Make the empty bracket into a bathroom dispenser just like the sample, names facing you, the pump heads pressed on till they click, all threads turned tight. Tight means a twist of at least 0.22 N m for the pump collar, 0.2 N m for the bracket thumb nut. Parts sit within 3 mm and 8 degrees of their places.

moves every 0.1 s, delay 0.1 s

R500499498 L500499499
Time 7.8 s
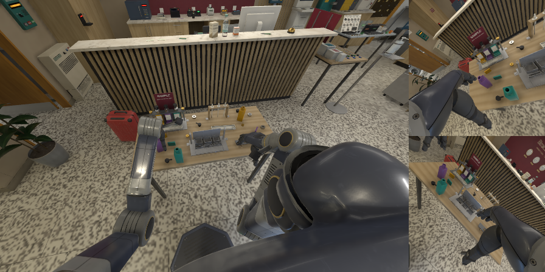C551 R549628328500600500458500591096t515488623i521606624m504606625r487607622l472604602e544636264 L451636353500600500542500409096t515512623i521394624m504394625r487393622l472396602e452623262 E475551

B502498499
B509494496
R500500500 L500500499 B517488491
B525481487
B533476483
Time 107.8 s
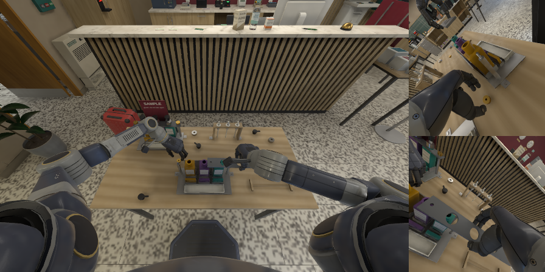C552 R535634319500600500501500600038t515518624i524571625m506571625r490543556l478542551e608598280 L466671343500600500403500526044t515483624i524424625m506424625r490460566l479461559e405596291 E500552

R441500509500500500500e441511550 L500504499
R444507508e445507538 L500501499500500500500
R451513507e453506525
R467516504e470506512
R484515502e487505503
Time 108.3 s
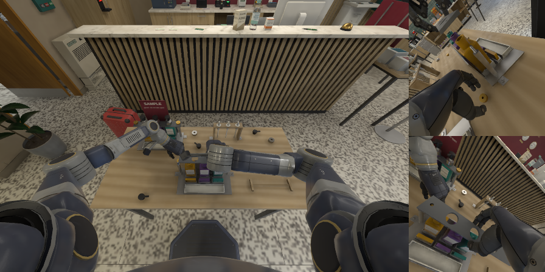C552 R506637324500600500501500600038t515518624i524571625m506571625r490543556l478542551e582603299 L467673343500600500404500526044t515483624i524424625m506424625r490460566l479461559e406597291 E500552

R495510500
R499504499
R501501499
R501500499
hold
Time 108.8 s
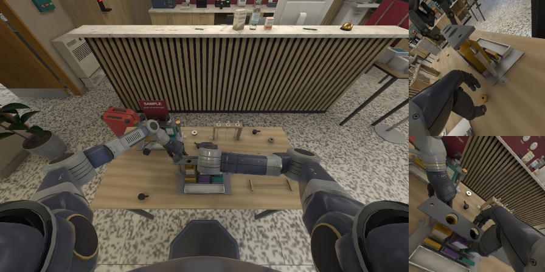C552 R503641325500600500501500600038t515518624i524571625m506571625r490543556l478542551e581604298 L466673343500600500404500526044t515483624i524424625m506424625r490460566l479461559e406597292 E500552

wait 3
L501499499
hold
hold
L501499499
hold
hold
R500503503493499499500
R500507506486498499500
R500507505486499500500
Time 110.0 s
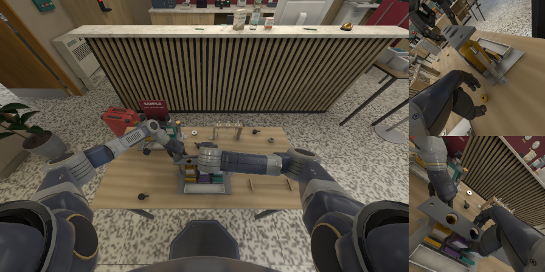C552 R503643325501600493500507600038t515518624i524571625m506571625r490543556l478542551e581604299 L467673344500600500404500526044t515483624i524424625m506424625r490460566l479461559e406597292 E500552

R501505502490500500500
R501502498495500500500t501532491
R500500495
R500500494
R501500495501500500500
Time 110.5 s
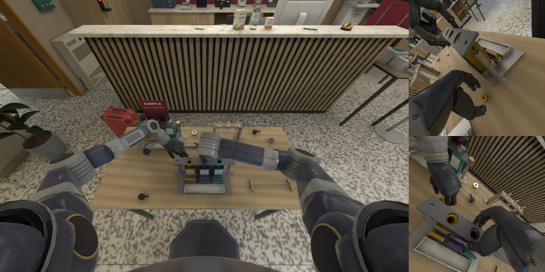C552 R503645325501598480499520598038t514518624i524571625m506571625r490543556l478542551e580604298 L467673343500600500404500526044t515483624i524424625m506424625r490460566l479461559e406597292 E500552

R501501496505500500500e503499499
R500501497509500500500e504499499
R500500498511500500500
R501500498511500500500
R501500498509500500500
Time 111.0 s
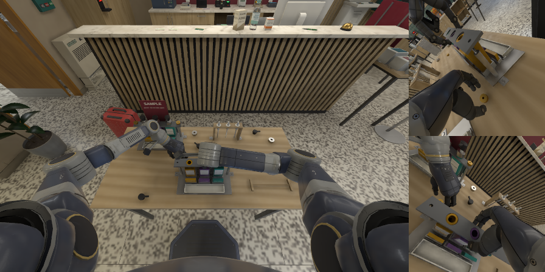C552 R503645324501600493499507600038t514518624i524571625m506571625r490543556l478542551e581605297 L467673343500600500404500526044t515483624i524424625m506424625r490460566l479461559e406597292 E500552

R500500499506500500500
hold
hold
hold
R501501501498500501500
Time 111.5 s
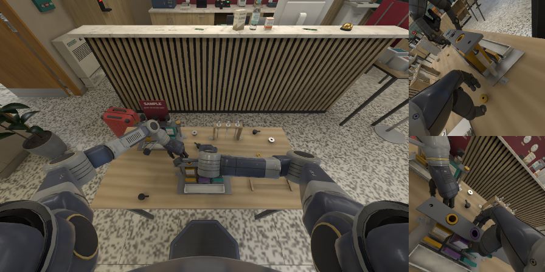C552 R503646324501600501499499600038t514518624i524571625m506571625r490543556l478542551e581605297 L467673343500600500404500526044t515483624i524424625m506424625r490460566l479461559e406597292 E500552

R500502502497501501500
R500503501
R501503500499500500500
R501502499t503532491
hold
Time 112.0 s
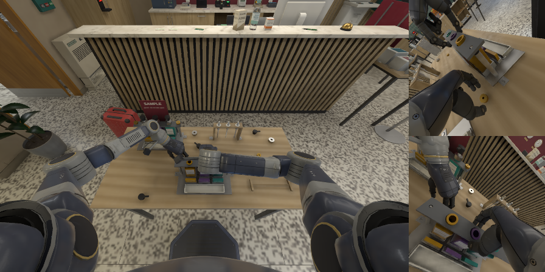C552 R503647325500600497500503600038t514518624i524571625m506571625r490543556l478542551e582606296 L467673343500600500404500526044t515483624i524424625m506424625r490460566l479461559e406597292 E500552

hold
hold
R501504499
R501508499
R500506499
hold
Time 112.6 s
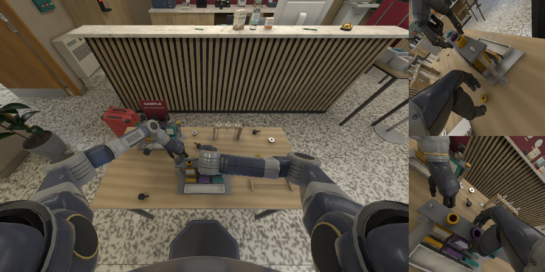C552 R503649326500600498500502600038t514518624i524571625m506570625r490543556l478542551e582606296 L467673344500600500404500526044t515483624i524424625m506424625r490460566l479461559e406597292 E500552

hold
R501500499
R501496499
R500494499
R500492499e499495504
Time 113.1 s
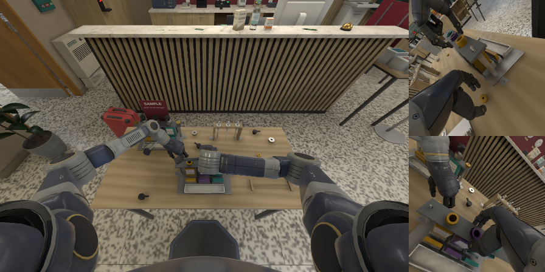C552 R503648325500600497500503600038t515518624i524571625m506571625r490543556l478542551e581606296 L467673343500600500404500526044t515483624i524424625m506424625r490460566l479461559e406597292 E500552

R501493498
R501495499
hold
R500499499t504533490
hold
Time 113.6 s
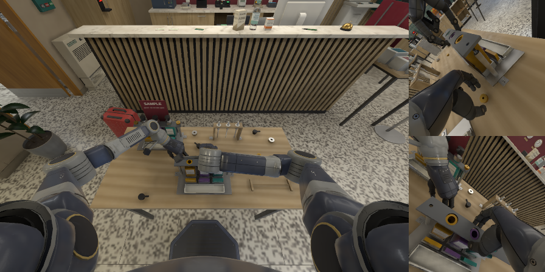C552 R503646325500600497500503600038t515518624i524571625m506571625r490543556l478542551e581605297 L467673343500600500404500526044t515483624i524424625m506424625r490460566l479461559e406597292 E500552

hold
hold
R500501498501501501500
R500502497502501501500
R501503497
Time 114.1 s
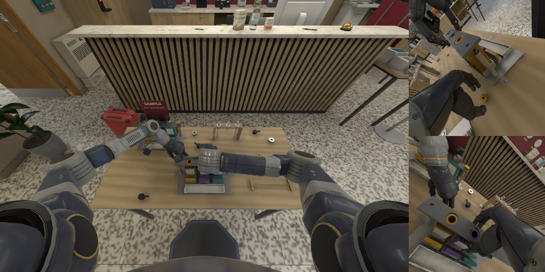C552 R503646325499600498501502600038t516518624i524571625m506571625r490543556l478542551e581606297 L467673343500600500404500526044t515483624i524424625m506424625r490460566l479461559e406597292 E500552

R501504498501500500500
hold
hold
hold
R500504499
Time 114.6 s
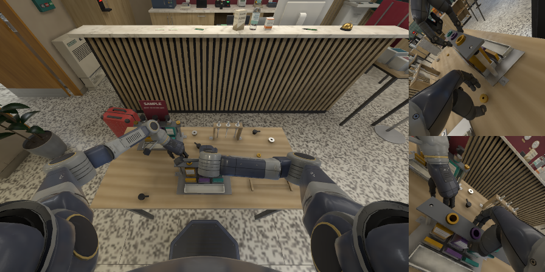C552 R503648325499600499501501600038t515518624i524571626m506571625r490543556l478542551e582606296 L467673343500600500404500526044t515483624i524424625m506424625r490460566l479461559e406597292 E500552

R500508499
R501506499
hold
hold
Rt502525494i499488497m500487496
R500499499t500509499i500496499m500495499
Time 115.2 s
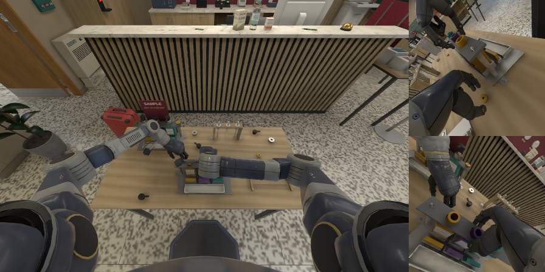C552 R503650325499600499501501600038t515518624i524571626m506571625r490543556l478542551e582607295 L467673343500600500404500526044t515483624i524424625m506424625r490460566l479461559e406597292 E500552

R500498499t500499500i500501500m500501500
R500497499t500498500i500502500m500502500
R501491499t500497500i500503500m500503500
R501486499t500497500i500504500m500504500
R500486499t500494500i500510500m500510500r500498504l500499503e498493507
R500489499501500499500t500496500i499508500m500508500r500499504
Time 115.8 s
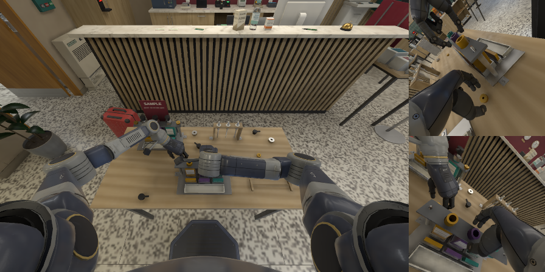C552 R503646325499600499501501600047t515513625i524575626m506575626r490543556l478542551e581605297 L467673343500600500404500526044t515483624i524424625m506424625r490460566l479461559e406597292 E500552

R500493499t500498500r500498507l501498506
R500495499r500500504l500499503
Rt500501500r500500504
R501499499r500500502l500500502
Rr500500502
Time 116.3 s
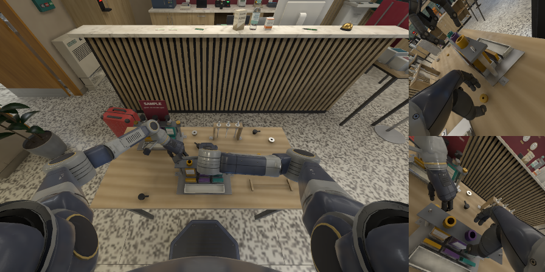C552 R503643325500600500501500600056t515511625i523582626m506582626r490541564l478539557e581604298 L467673343500600500404500526044t515483624i524424625m506424625r490460566l479461559e406597292 E500552

hold
R501498499t500504500i500496500m500495500r500499502l501500502 L501499499500498500500
R502488499500499500500t500505500i500495500m500494500 L501496499500487500500
R507478501500497500500 L500494499500475500500
R523476506500490500500t500501500i500499500m500499500 L500494498500466500500e479501475
R539480512500482500500t500506499i500497499m500496499r500500499 L500497498501462500500e480499475
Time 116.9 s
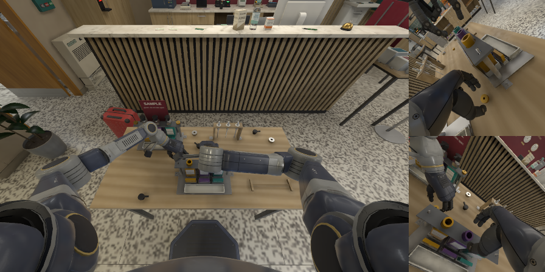C552 R506637325500600500496500600047t515515625i523578626m506577626r490540566l479539559e587601297 L467671343500600500400500500044t515483624i524424625m506424625r490460566l479461559e399597284 E500552

R549488515500479500500t500502500i500499500m500500499r499500500 L501499499501461500500
R551496515500478501500t500504500i500497500m500498500e561480456 L502500499500462500500e490504480
R552502516500476501500t500499500i501500500m500502500e554477452 L502502499500468500500e496511482
R553507517500475500500e543475454 L501503499500474499500
R552510517500476500500i500501500m500501500 L500503499500484499500
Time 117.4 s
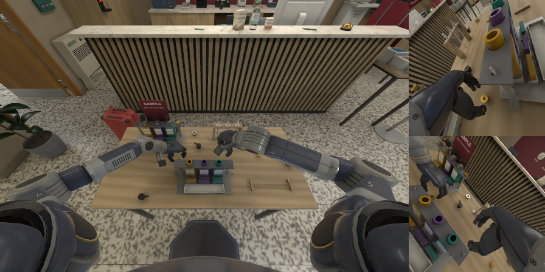C552 R532633334500600500456500590042t515518624i524575625m506576625r490540566l479539559e617589275 L467672344500600500422500438044t515483624i524424625m506424625r490460566l479461559e394601273 E500552

R550512516500477500500r501500500e523473472 L499502499500493500500
R549515516500478500500e515480481
R547517516501479500500e505498488 L500500500
R546521515501479500500
R546525514500478500500 L499500499
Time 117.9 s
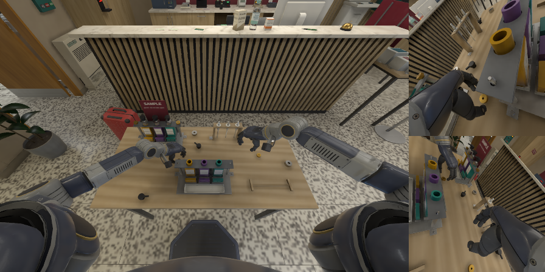C552 R560642344500600500423500564044t515517624i523576625m506576625r490540566l479539559e623584264 L467673344500600500429500430044t515483624i524424625m506424625r490460566l479461559e395602272 E500552

R544530514500478500500
R540536513500480500500
R535540511501483500500e484515522
R527543508501487499500e483513523
R518539505501491499500e483513520
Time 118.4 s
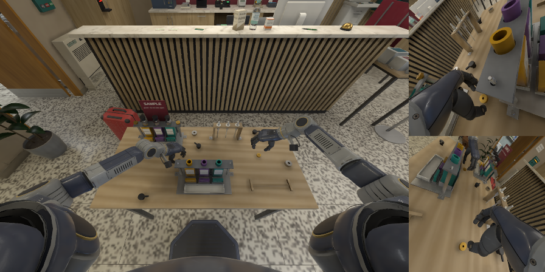C552 R582661351499600500405499532044t515517624i523576625m506576625r491540566l479539559e616594273 L467673344500600500429500430044t515483624i524424625m506424625r490460566l479461559e394602272 E500552

R509528502
R503517500500499499500
R501508499
R500503499
hold
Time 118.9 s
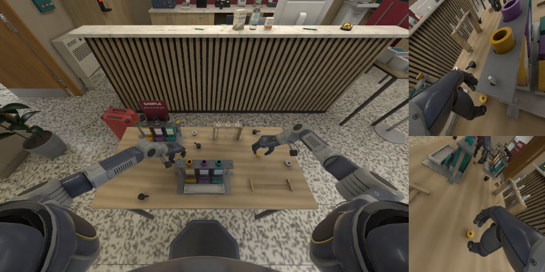C552 R585673352500600500404500527044t515517624i523576625m506576625r491540566l479539559e612597276 L467673343500600500429500430044t515483624i524424625m506424625r490460566l479461559e394602272 E500552

hold
hold
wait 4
R499506499t500505500i500495500m500495500
R498512498
R498512498i500495500m500495500
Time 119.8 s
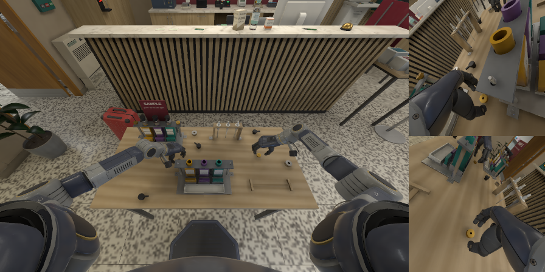C552 R585675352500600500404500527039t515519624i523574625m506574625r491540566l479539559e610599277 L467673344500600500429500430044t515483624i524424625m506424625r490460566l479461559e394602272 E500552

R499509499t500504500i500495500m500495500
R499506499i500495500m500495500
R499503499t500504500i500495500m500495500
Rt500504500i500495500m500495500
Rt500504500i500495500m500495500
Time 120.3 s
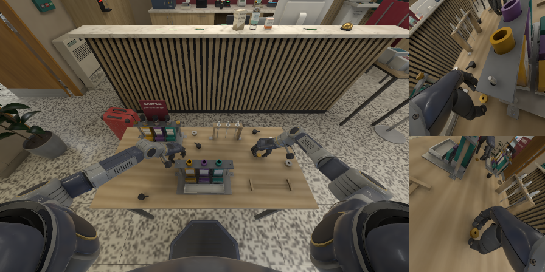C552 R585679352500600500404500527026t515525624i523566625m506566625r491540566l479539559e609600277 L467673343500600500429500430044t515483624i524424625m506424625r490460566l479461559e394602272 E500552

Rt500504500i500495500m500495500
Rt500504500i500495500m500495500
Rt499500500i500495500m500499500
Rt500501500i500499500m500499500
Rt500510498i499497499m500495498r500500499l500500499
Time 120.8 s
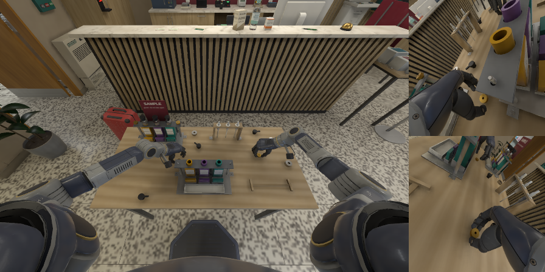C552 R585679352500600500404500527019t515527625i524560626m506562626r491540566l479539559e609600277 L467673343500600500429500430044t515483624i524424625m506424625r490460566l479461559e394602272 E500552

Rt502518495i499494498m499492497r500500497l500500497
Ri499494497
Rt501517495i499492497m499491496r500500497
Rm500490496r500500497l501501498
Rl501501498
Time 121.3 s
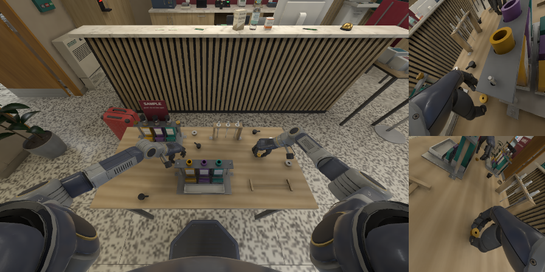C552 R585679352500600500404500527016t516530624i524560625m506561626r491540563l479539556e609600277 L467673343500600500429500430044t515483624i524424625m506424625r490460566l479461559e394602272 E500552

Rr499500497l501501498
R499499500r499500497l500500498
hold
Rt501517495r500501497l500500498
Rt501518495i498492498l500501498
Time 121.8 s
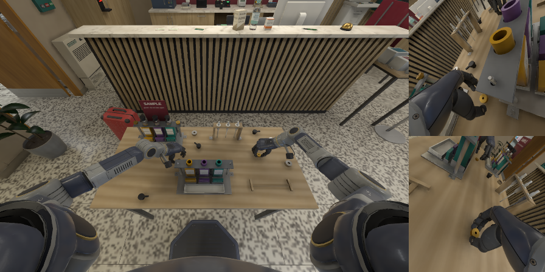C552 R584679352500600500404500527016t515530624i524559625m506561626r490540558l479540553e609600277 L467673343500600500429500430044t515483624i524424625m506424625r490460566l479461559e394602272 E500552

Rt501518494
R499492498500499500500t501519494i498491497m499489495r500501499l500501499
R498480497500498500500r500501499
R494465495500494500500e512483498
R486453491500487500500r500502499e514477501
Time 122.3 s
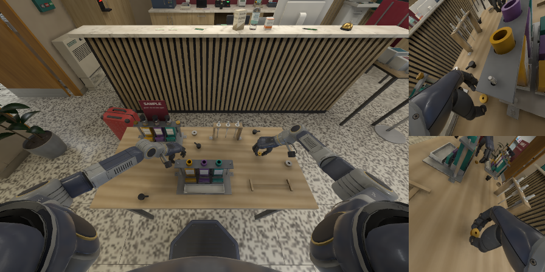C552 R583671351500600500403500522015t515530624i523559625m506561626r490542556l478542551e612596276 L466673343500600500429500430044t515483624i524424625m506424625r490460566l479461559e394602272 E500552

R478448487500478500500t502520493m500489495e510476506 L499500499
R470450482500470500500t502521493i499490496m500488495e504477513
R464456479500464500500t502522493e498477519
R461464477500461500500e492481524
R460471476499460500500e486484528
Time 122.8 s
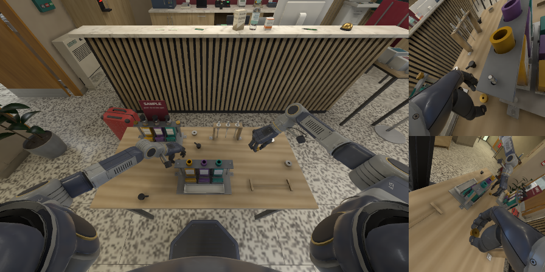C552 R567646342500600501406501465015t516530624i524559625m506561626r490543556l478542551e614584283 L466673344500600500429500430044t515483624i524424625m506424625r490460566l479461559e394602272 E500552

R460476476499460500500e481487531
R459481476499460501500e478489530
R459486476499460501500e473492531
R460493476500460500500e469493531
R461501476500461500500e466496529
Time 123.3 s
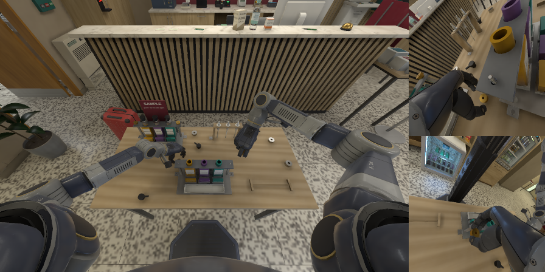C552 R545637329500600500457500410015t516530624i524559625m506561626r490543556l478542551e602578298 L466673343500600500429500430044t515483624i524424625m506424625r490460566l479461559e394602272 E500552

R469508481500468500500
R480513488499480500500
R491512493499490500500
R498507497
R500503498
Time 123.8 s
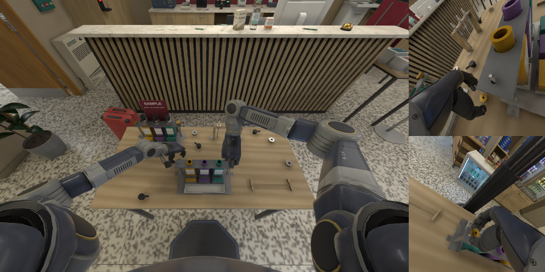C552 R535642323500600499491499400015t516530624i524559625m506561626r490543556l478542551e592580305 L467673343500600500429500430044t515483624i524424625m506424625r490460566l479461559e395602272 E500552

hold
hold
hold
R501504500501500500500
R501509500
R501507500
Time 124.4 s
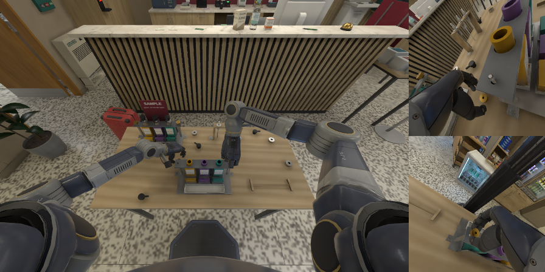C552 R535644323500600500491500400015t516530624i524559625m506561626r490543556l478542551e592581305 L467673343500600500429500430044t515483624i524424625m506424625r490460566l479461559e395602272 E500552

hold
hold
hold
hold
R501500499
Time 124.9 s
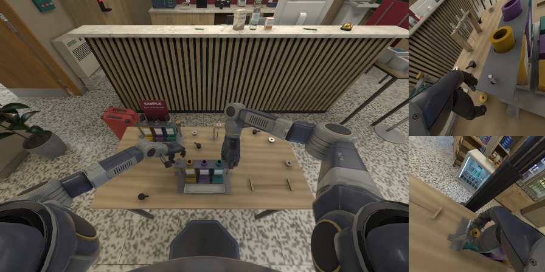C552 R535645324500600500491500400015t516530624i524559625m506561626r490543556l478542551e592581305 L467673343500600500429500430044t515483624i524424625m506424625r490460566l479461559e395602272 E500552

R502500499
hold
hold
L501506499t500495500i500504500m500505500
L501513499t500494500i500505500
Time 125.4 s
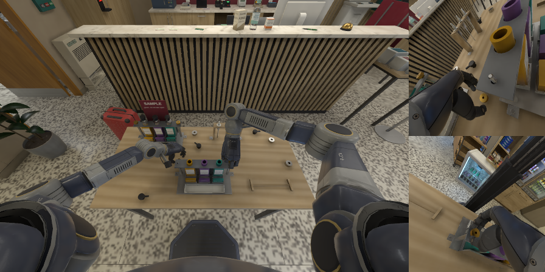C552 R535645324500600500491500400015t515530624i524559625m506561626r490543556l478542551e592581305 L467674344500600500429500430042t515482625i524425625m506425625r490460566l479461559e395603272 E500552

L500513499t500494500m500505500
L500509499t500495500i500505500m500505500
L501506499t500496500i500505500m500505500
L501503499t500496500m500505500
Lt499496500i499505500m500505500
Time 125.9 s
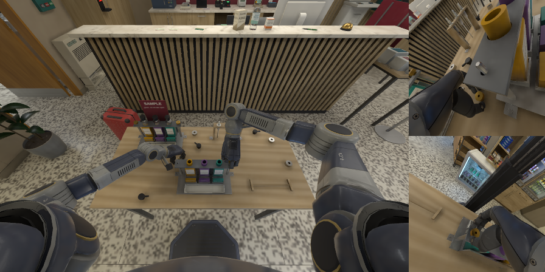C552 R535645324500600500491500400015t515530624i524559625m506561626r490543556l478542551e592581305 L467679343500600500429500430026t516474625i524433625m506433626r490460566l479461559e397605272 E500552

Lt499495500i500505500m500505500
Lt500495500i500505500m500505500
Lt500495500i500505500m500506500
Lt500498500i499501500m500501500
Lt501490497i499504499m500504498r500500499l500500499
Lt502482494i498508497m500507496r500500497l500500497
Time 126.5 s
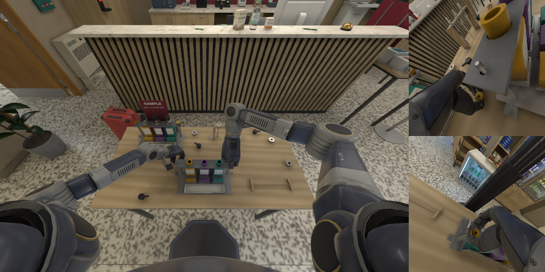C552 R535645324500600500491500400015t515530624i524559625m506561626r490543556l478542551e592581305 L467679344500600500429500430019t515471625i524437626m506438626r490460566l479461559e396605272 E500552

Lt502477492i498511496m500510495l501500497
Lt502479492r500500497
Lt502478492i498512496m499511495r500500497l501499498
Ll501500498
Lt502479493r500500497l500500498
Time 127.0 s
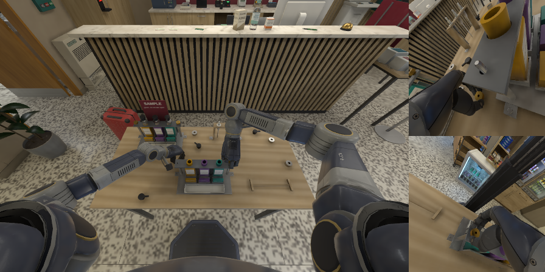C552 R535645324500600500491500400015t515530624i524559625m506561626r490543556l478542551e592581305 L466679343500600500429500430015t515468624i524437625m506439625r490460562l479460556e397605272 E500552

L502499499r500500497l500500498
hold
Lt501479493r500499497l500499498
hold
hold
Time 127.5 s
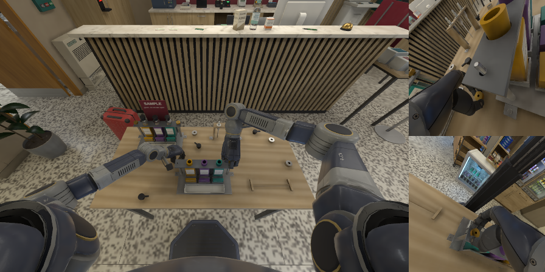C552 R535645324500600500491500400015t515530624i524559625m506561626r490543556l478542551e592581305 L467679343500600500429500430015t515468624i524437625m505439625r491459558l479460553e397605272 E500552

L501486499r499499499l500499499
L501470499e492487503
L500455500e488480504
L501446498500498500500r500499499e488479504
L503445492500488500500
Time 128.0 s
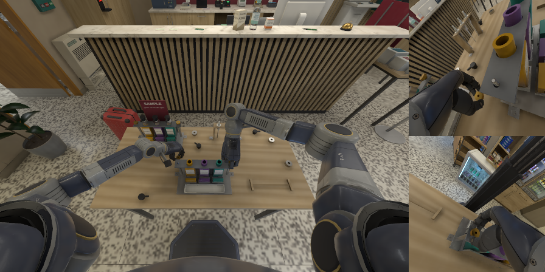C552 R535646324500600500491500400015t515530624i524559625m506561626r490543556l478542551e592581305 L467664344500600500429500430015t515468624i524437625m505439625r490458557l478458551e392598272 E500552

L505451486499476500500
L506462482499467501500
L507473480500462501500
L507481479501459500500
L507487479500458500500
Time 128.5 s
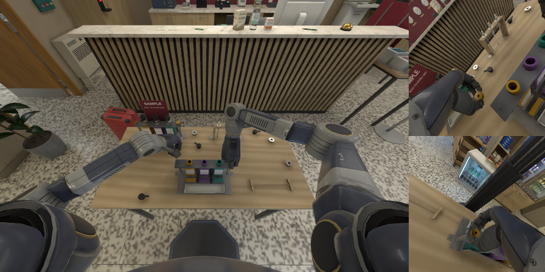C552 R535645324500600500491500400015t515530624i524559625m506561626r490543556l478542551e592581305 L469643335500600500476500403015t515468624i524437625m505439625r490458556l478458551e398607270 E500552

L508493479500459500500e538526519
L508498478500461501500e540522520
L506503482499468501500e536518514
L505508486499477501500e527514507
L503508492499487501500e515508503
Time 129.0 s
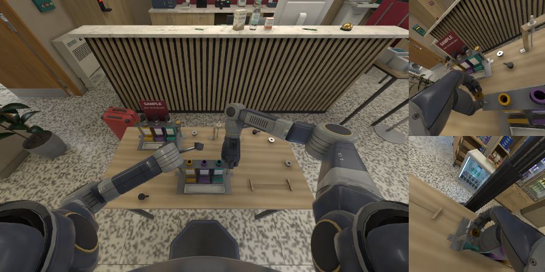C552 R535646324500600500491500400015t515530624i524559625m506561626r490543556l478542551e592581305 L472641325501600501543500410015t515468624i524437625m505439625r490458556l478458551e415619276 E500552

L501505497e505503501
hold
hold
Lt500479493i498512496m501510496r500499499
hold
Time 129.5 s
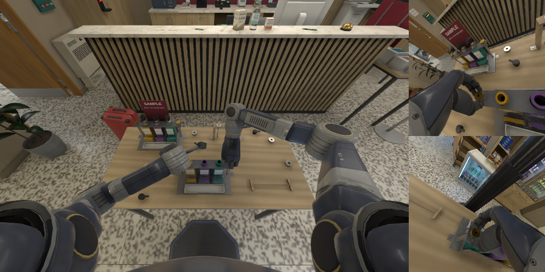C552 R535646324500600500491500400015t515530624i524559625m506561626r490543556l478542551e592581305 L472643324500600500550500413015t515468624i524437625m505439625r490458556l478458551e417619276 E500552

L501501499
L501505498
L500509498
L500506499t503485496i499508498m499508497l500500499
Lt504484495
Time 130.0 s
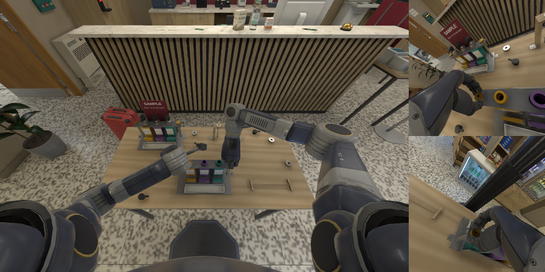C552 R535646324500600500491500400015t515530624i524559625m506561626r490543556l478542551e592581305 L472645324500600500550500413015t512469624i523438625m507439625r490457556l478458551e417620275 E500552

L500503499500500500500t504481494i499509497m499509496
Lt504479493i498510497m500510496
Lt504478492i498511496
Lt505478492
L500501499m499510496
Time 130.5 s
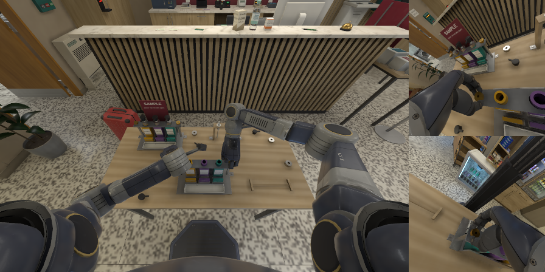C552 R535646324500600500491500400015t515530624i524559625m506561626r490543556l478542551e592581305 L472645324500600501550501413015t513469624i524439625m507439625r490457555l478458550e416620275 E500552

L500500499500501500500
L500500500500508500500
L500501501500515500500
Rt503522492m500487494 L500501500500518500500
L499500499500518500500
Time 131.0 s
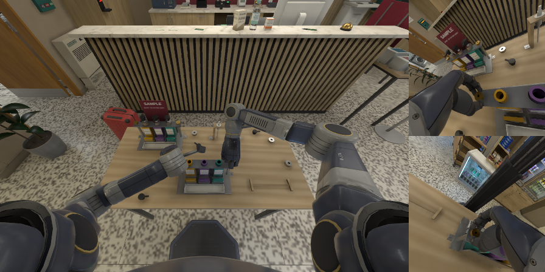C552 R535646324500600500491500400015t515530624i524559625m506561626r490543556l478542551e592581305 L472645324500600501536501407015t514469624i524438625m506439625r490457555l478458550e411617272 E500552

L499499498500518499500e477486493
L500499497500518499500
L500499497500518500500
L501499497500518500500
L502499497500518500500
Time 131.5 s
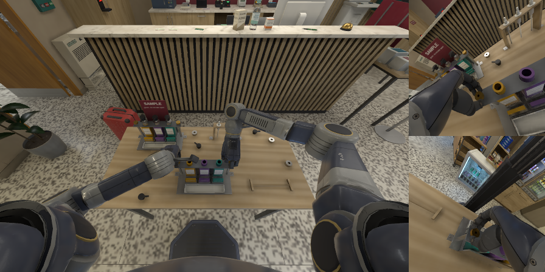C552 R535645324500600500491500400015t515530624i524559625m507561626r490543556l478542551e592581305 L472645324500600500502500400015t515468624i524437625m506439625r490457555l478458550e399610268 E500552

L503499497500518500500
L503500498500518500500e484481499
L503500499500518500500
L503499500499518499500
L502500500499519499500
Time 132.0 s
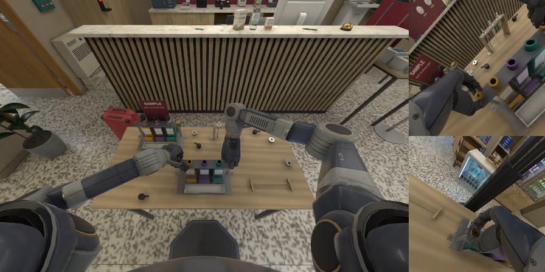C552 R535645324500600500491500400015t515530624i524559625m507561626r490543556l478542551e592581305 L473645324500600500468500405015t515468624i524438625m506439625r490457555l478458550e391599268 E500552

Rt504522493 L501500500500519500500
L500499500500518500500
L500500499500517499500e490473505
L500500498500518499500
L500500498500518500500
